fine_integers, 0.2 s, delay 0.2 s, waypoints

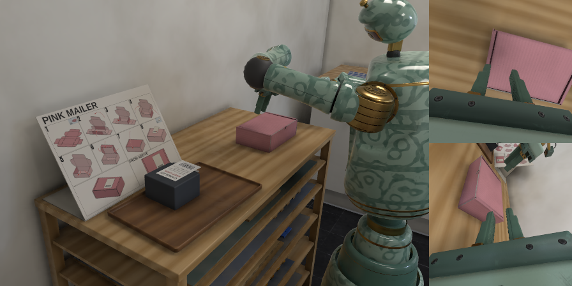R 429 -273 142, 45 86 -22, 34 6 94, 22. L 505 1 148, 24 7 -97, -1 -100 -7, 36. Base. Camera -126 1254 606, 51 -76 -39, -83 -56 2
42862,-27336,14189,8772,21865,18804,2156,50534,87,14842,-30511,358,-3639,3600,0,0,0

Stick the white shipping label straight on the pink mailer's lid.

42868,-27435,14146,8896,21802,18887,2155,51001,10076,15842,-27076,150,-2431,3600,-4,-16,-2
